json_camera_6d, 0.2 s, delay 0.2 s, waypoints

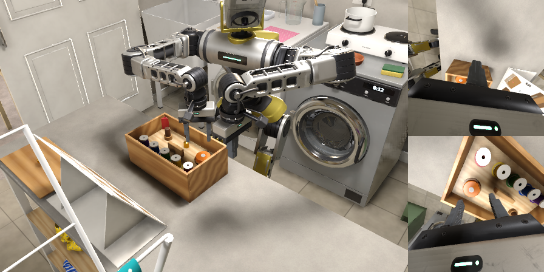R -19 5 1167, 4 81 58, -100 3 3, 57. L 81 48 1022, 4 80 59, -69 45 -56, 0. Base. Camera 852, -5 -80 -59
{"right": {"position": [-0.019, 0.005, 1.167], "rotation": [-0.008, 0.585, -0.811, -0.999, 0.029, 0.031], "gripper": 0.057}, "left": {"position": [0.081, 0.048, 1.022], "rotation": [0.722, 0.385, -0.575, -0.691, 0.453, -0.564], "gripper": 0.000}, "base": [0.000, 0.000, 0.000]}

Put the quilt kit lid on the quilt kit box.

{"right": {"position": [-0.054, -0.014, 1.180], "rotation": [-0.077, 0.567, -0.820, -0.997, -0.023, 0.077], "gripper": 0.057}, "left": {"position": [0.080, 0.048, 1.022], "rotation": [0.722, 0.384, -0.575, -0.690, 0.453, -0.564], "gripper": 0.000}, "base": [0.000, 0.000, 0.000]}
